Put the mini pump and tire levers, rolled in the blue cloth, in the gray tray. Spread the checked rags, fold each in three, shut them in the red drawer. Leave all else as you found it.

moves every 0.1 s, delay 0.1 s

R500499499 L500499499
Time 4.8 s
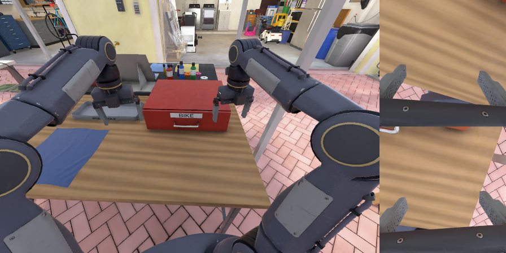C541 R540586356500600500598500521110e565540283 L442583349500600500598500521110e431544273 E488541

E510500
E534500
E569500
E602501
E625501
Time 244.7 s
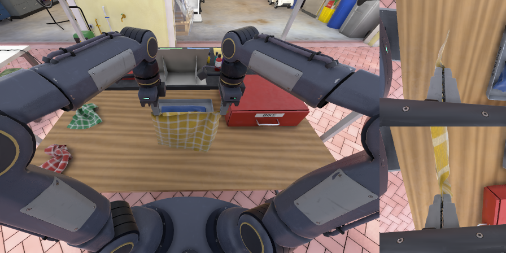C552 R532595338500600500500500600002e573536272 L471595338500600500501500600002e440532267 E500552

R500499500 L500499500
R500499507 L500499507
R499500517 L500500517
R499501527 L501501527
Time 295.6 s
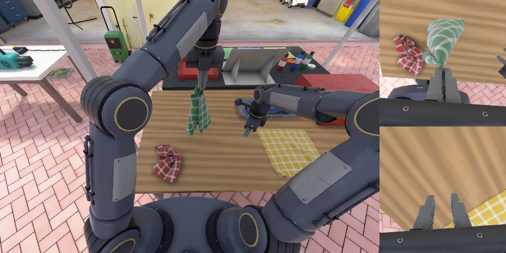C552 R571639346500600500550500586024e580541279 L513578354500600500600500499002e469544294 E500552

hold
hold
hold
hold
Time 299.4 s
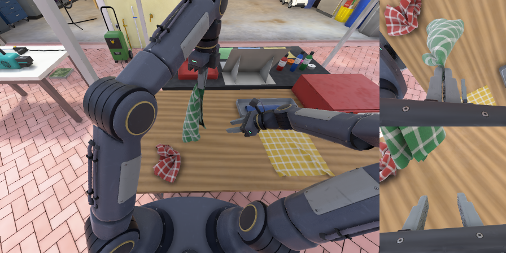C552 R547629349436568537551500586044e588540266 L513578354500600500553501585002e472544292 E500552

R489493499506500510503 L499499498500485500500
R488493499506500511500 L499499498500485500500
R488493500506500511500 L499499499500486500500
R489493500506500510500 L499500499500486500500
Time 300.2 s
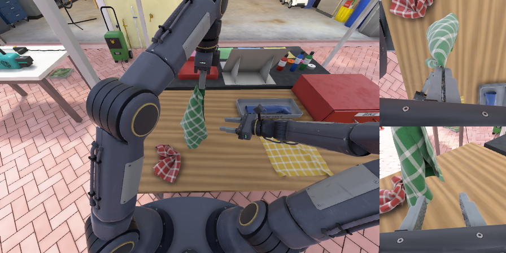C552 R540625349422541546551500586050e593544269 L513578354500600499517501599002e474544291 E500552

R498499499
hold
hold
hold
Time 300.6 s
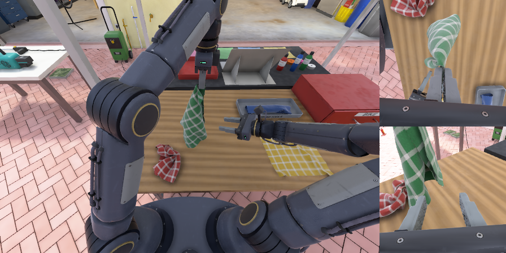C552 R539624349420537547551500586050e593544269 L513578354499600499512501599002e474544291 E500552

hold
R498499499
hold
hold
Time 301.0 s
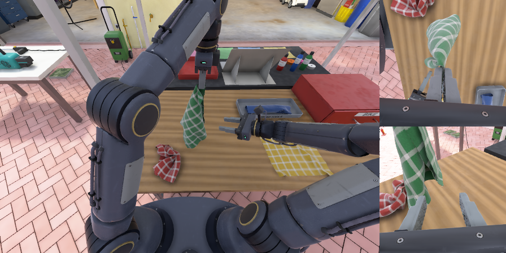C552 R538624349420537547551500586050e593544269 L513578354499600499512501599002e474544291 E500552

R499500499
hold
hold
hold
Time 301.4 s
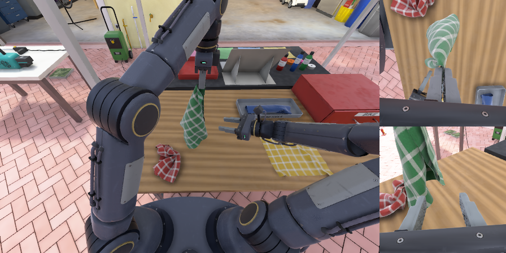C552 R538624349420537547551500586050e593544269 L513578354499600499512501599002e474544291 E500552

hold
hold
hold
hold
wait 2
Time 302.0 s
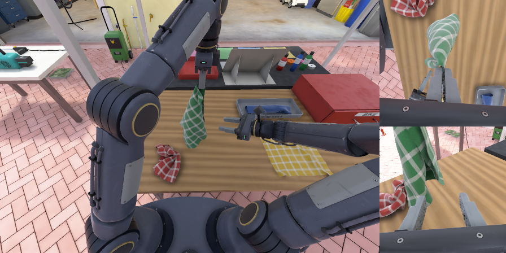C552 R538624349420537547551500586050e593544269 L513578354499600499512501599002e474544291 E500552

hold
hold
hold
hold
R496493499500500500496
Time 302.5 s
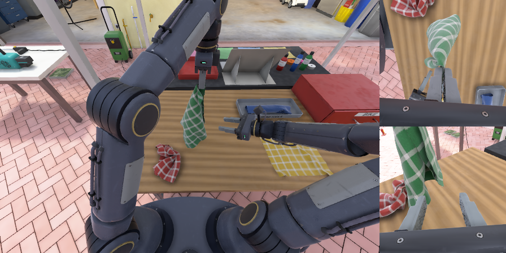C552 R538624349420537547551500586050e593544269 L513578354499600499512501599002e474544291 E500552

R492487498500500500490
R488480498
R487475498500500500486
R486473499
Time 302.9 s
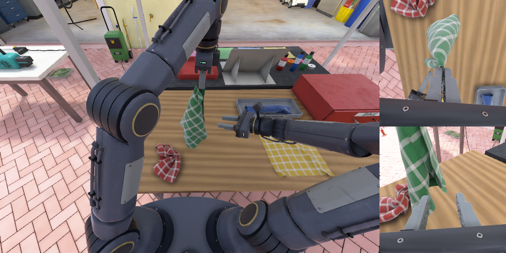C552 R535619349420537547551500586034e591542267 L513578354499600499512501599002e474544291 E500552

R485472499500499500493
R485473499
R485473498500500500494
R485473498
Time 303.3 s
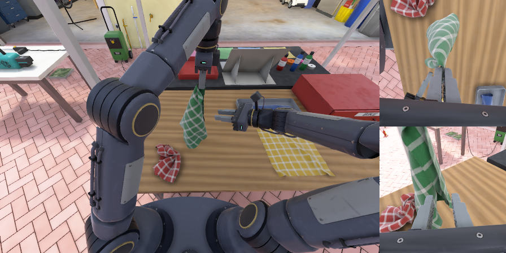C552 R530608349420538546550500586021e586539261 L513578354499600499512501599002e474544291 E500552

R486474498500500500497
R489479499
R491485499
R495492499
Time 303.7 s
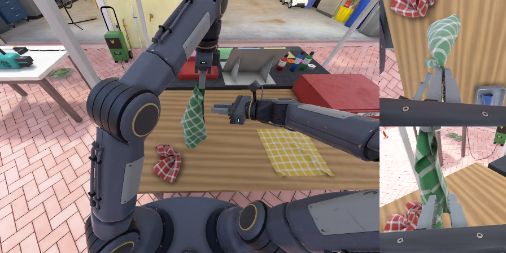C552 R525598349420538547550500586017e583537255 L513578354499600499512501599002e474544291 E500552

hold
hold
hold
R496501501
R492502503
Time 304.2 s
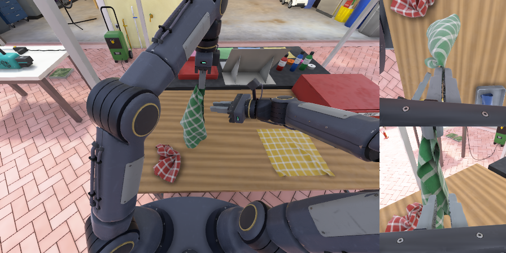C552 R524597349420538547550500586017e582536254 L513578354499600499512501599002e474544291 E500552

R488503506
R487504507
R486505507
R485505507501500500500
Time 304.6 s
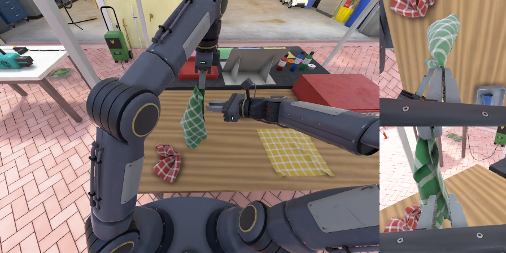C552 R520599352420538547550500586017e584537258 L513578354499600500512501599002e474544291 E500552

R485506507
R486505507
R487504505
R491502503
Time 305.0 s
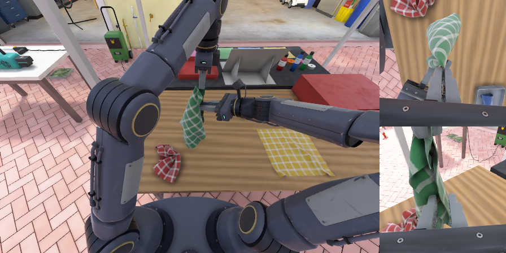C552 R514601355420537547550500586017e586539264 L513578354499600500512501599002e474544291 E500552

R495501501
hold
hold
hold
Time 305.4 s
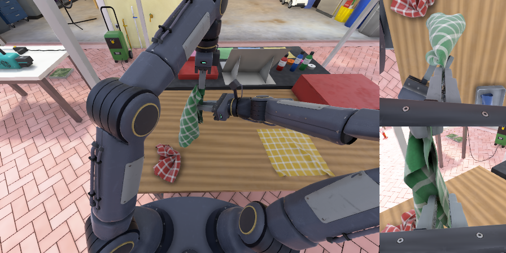C552 R512602356420537547550500586017e586540267 L513578354499600499512501599002e474544291 E500552

hold
hold
hold
hold
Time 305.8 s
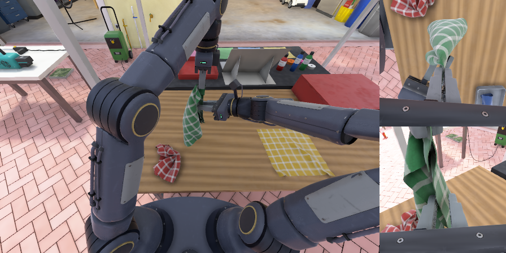C552 R512602356420537547550500586017e586540267 L513578354499600499512501599002e474544291 E500552

hold
hold
hold
hold
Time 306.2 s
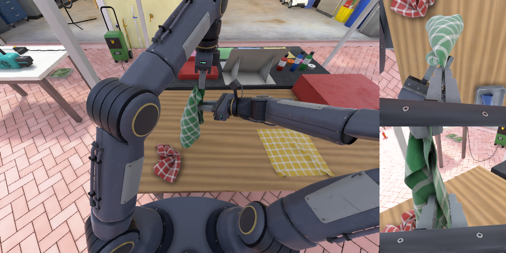C552 R512602356420537547550500586017e586540267 L513578354499600499512501599002e474544291 E500552

hold
hold
hold
hold
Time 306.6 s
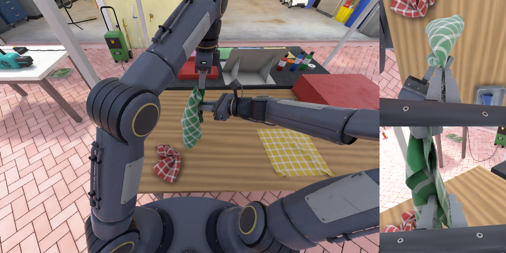C552 R512602356420537547550500586017e586540267 L513578354499600499512501599002e474544291 E500552

hold
hold
hold
hold
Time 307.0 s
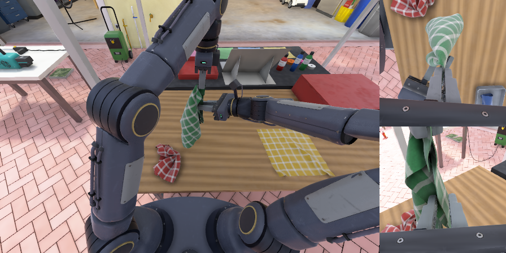C552 R512602356420537547550500586017e586540267 L513578354499600499512501599002e474544291 E500552

hold
hold
hold
hold
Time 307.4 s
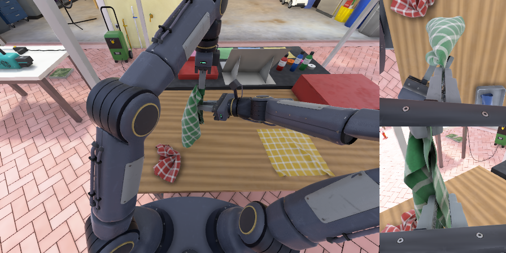C552 R512602356420537547550500586017e586540267 L513578354499600499512501599002e474544291 E500552

hold
hold
hold
hold
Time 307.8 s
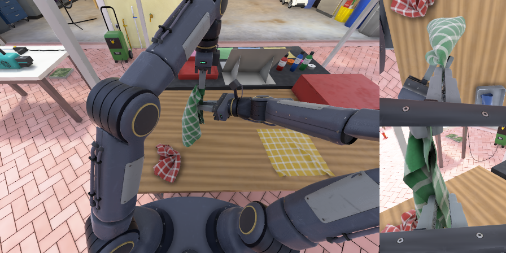C552 R512602356420537547550500586017e586540267 L513578354499600499512501599002e474544291 E500552

hold
hold
hold
hold
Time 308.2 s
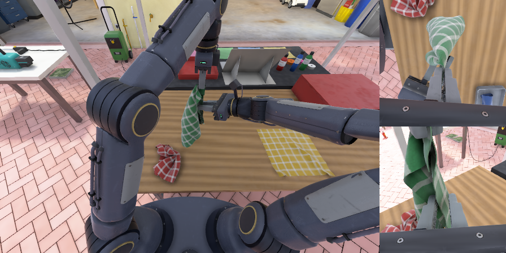C552 R512602356420537547550500586017e586540267 L513578354499600499512501599002e474544291 E500552

hold
hold
hold
hold
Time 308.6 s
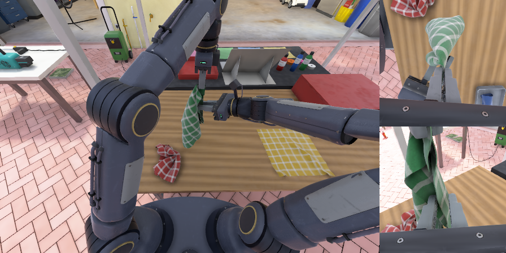C552 R512602356420537547550500586017e586540267 L513578354499600499512501599002e474544291 E500552

hold
hold
hold
hold
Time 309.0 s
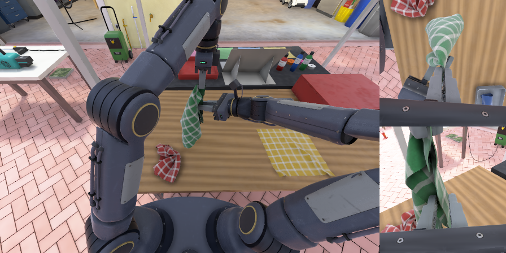C552 R512602356420537547550500586017e586540267 L513578354499600499512501599002e474544291 E500552

hold
R500503500
R500507501500500500497
R500511502
R500513503500500500495
R500515503
